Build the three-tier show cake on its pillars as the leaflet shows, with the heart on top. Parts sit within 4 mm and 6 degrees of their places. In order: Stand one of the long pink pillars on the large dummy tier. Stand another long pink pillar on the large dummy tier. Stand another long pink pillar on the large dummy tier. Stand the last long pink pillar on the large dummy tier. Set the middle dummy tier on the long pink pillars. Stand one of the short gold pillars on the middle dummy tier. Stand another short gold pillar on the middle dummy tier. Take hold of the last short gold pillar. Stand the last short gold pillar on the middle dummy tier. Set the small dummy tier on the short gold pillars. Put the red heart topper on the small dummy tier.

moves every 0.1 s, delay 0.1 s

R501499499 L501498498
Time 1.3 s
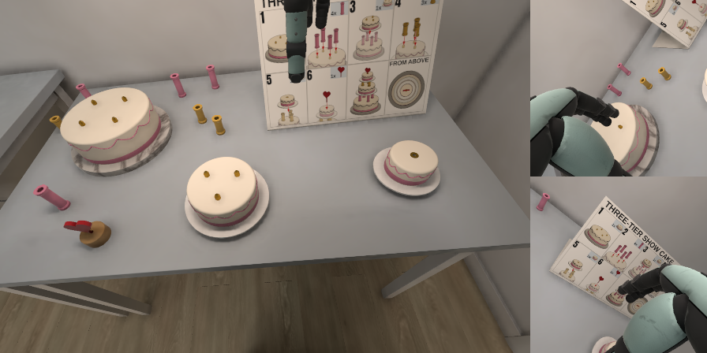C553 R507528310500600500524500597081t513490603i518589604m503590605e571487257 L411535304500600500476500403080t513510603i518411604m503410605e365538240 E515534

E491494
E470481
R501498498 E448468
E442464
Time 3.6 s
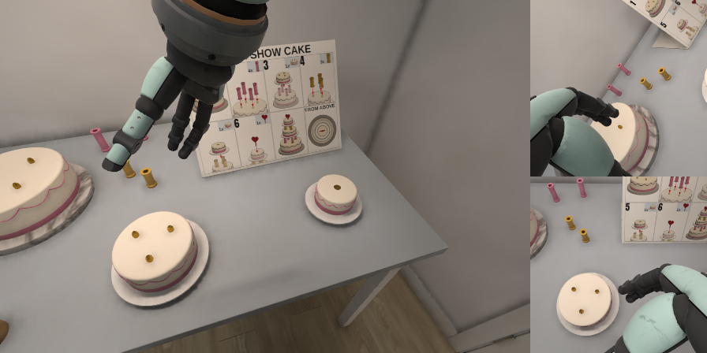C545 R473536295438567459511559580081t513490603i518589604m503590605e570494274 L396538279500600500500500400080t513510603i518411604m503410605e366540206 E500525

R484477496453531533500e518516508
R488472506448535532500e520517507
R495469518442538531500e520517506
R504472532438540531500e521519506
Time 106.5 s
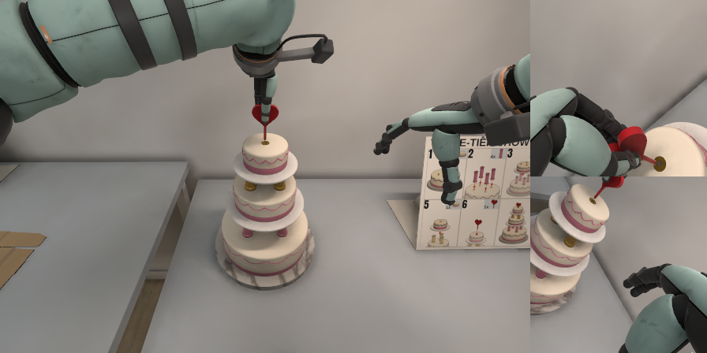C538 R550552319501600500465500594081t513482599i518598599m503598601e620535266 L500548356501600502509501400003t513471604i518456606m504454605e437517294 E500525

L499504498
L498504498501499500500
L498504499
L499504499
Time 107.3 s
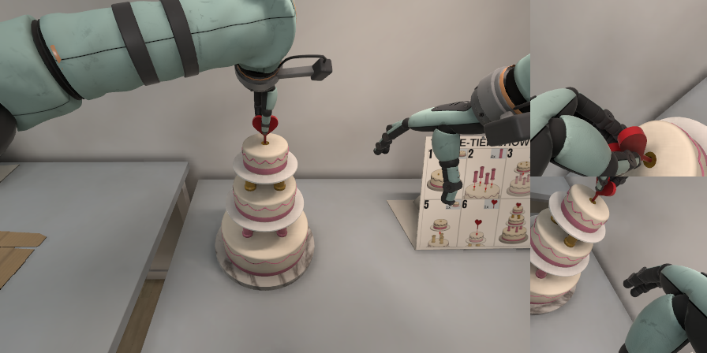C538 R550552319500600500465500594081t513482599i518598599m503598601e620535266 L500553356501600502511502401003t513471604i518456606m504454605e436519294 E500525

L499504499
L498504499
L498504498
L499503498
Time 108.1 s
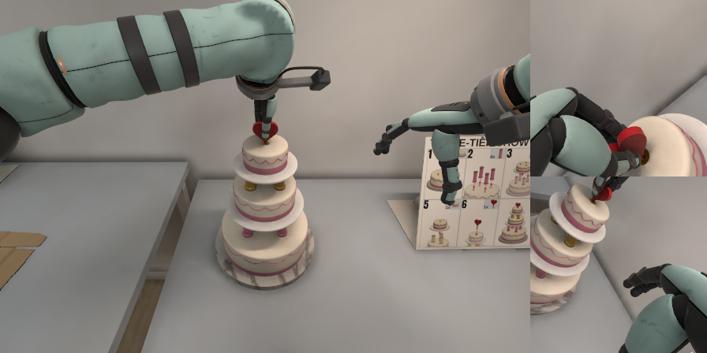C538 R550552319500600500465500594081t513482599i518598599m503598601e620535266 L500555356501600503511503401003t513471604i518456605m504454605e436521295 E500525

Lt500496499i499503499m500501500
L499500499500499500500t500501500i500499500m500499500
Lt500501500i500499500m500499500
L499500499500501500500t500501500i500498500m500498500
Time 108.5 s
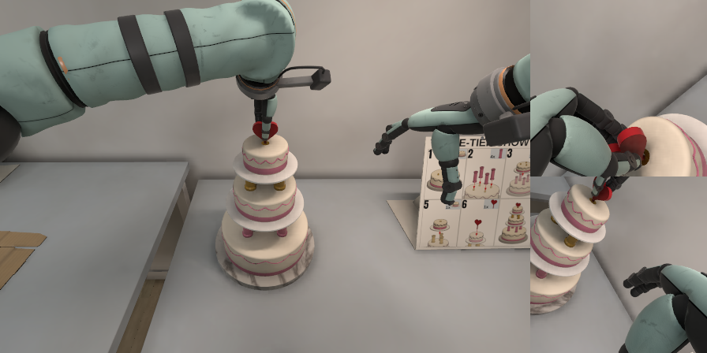C538 R550552319501600500465500594081t513482599i518598599m503598601e620535266 L500555356501600503512502401006t512473605i518455606m504453605e436521295 E500525

Lt500502500i500497500m500497500
L498497499t500505500i500493500m500494500
L498488498t500510500i500487500m500489500
L498476498t500508500i500488500m500490500
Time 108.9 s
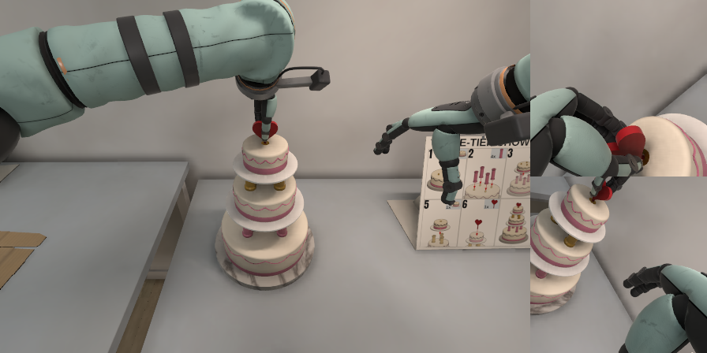C538 R550552319501600500465500594081t513482599i518598599m503598601e620534266 L500555356501600502511502401014t512476605i518450606m504448605e436521295 E500525

L492467497t500504500
L482462495
L467472491
L453487488
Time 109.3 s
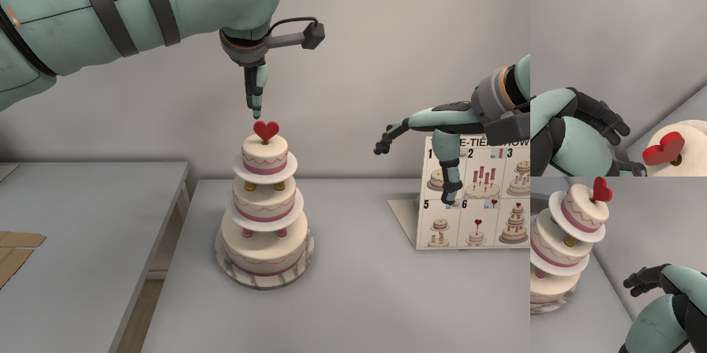C538 R550552319500600500465500594081t513482599i518598599m503598601e620535266 L494541355501600503511503401029t512482605i518440606m504440605e434515292 E500525

L447495487
L446496487499500500500
L449496487
L452496487
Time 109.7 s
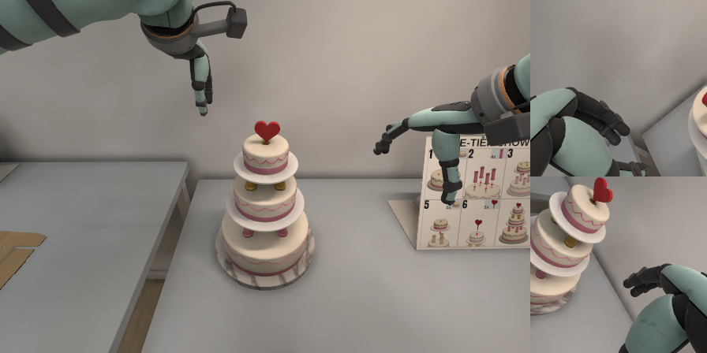C538 R550552319500600500465500594081t513482599i518598599m503598601e620535266 L472539349501600503511503401029t512482605i518440606m504440605e415514286 E500525

L462496490
L474497493
L487499496
L496499498
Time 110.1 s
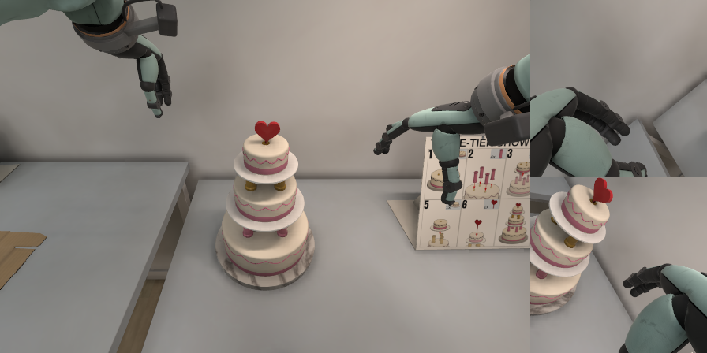C538 R550552319501600500465500594081t513482599i518598599m503598601e620535266 L458538346501600502511502401029t512482605i518440606m504440605e402516279 E500525

hold
hold
hold
hold
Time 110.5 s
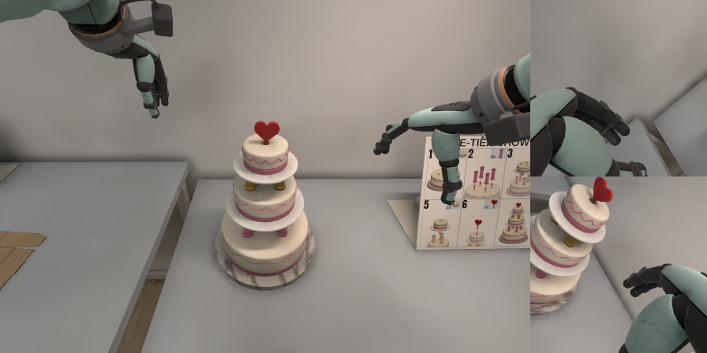C538 R550552319501600500465500594081t513482599i518598599m503598601e620535266 L457538346501600502511502401029t512482605i518440606m504440605e401516279 E500525

hold
hold
hold
hold
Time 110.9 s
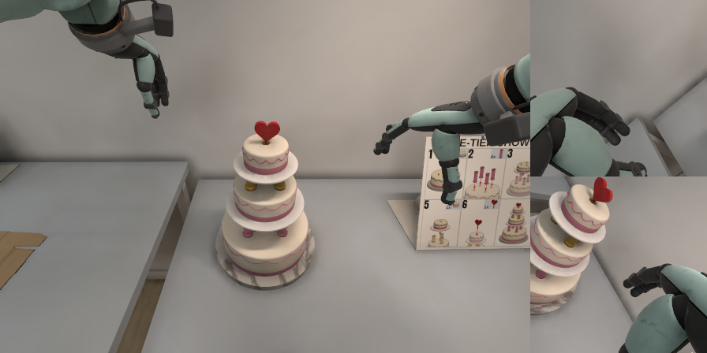C538 R550552319501600500465500594081t513482599i518598599m503598601e620535266 L457538346501600502511502401029t512482605i518440606m504440605e401516279 E500525

hold
hold
hold
hold
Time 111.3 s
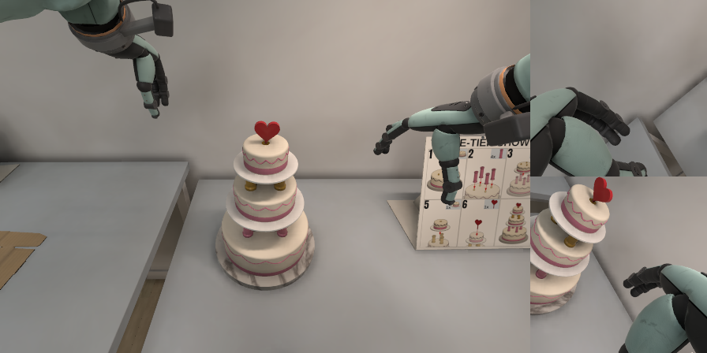C538 R550552319501600500465500594081t513482599i518598599m503598601e620535266 L457538346501600502511502401029t512482605i518440606m504440605e401516279 E500525

done
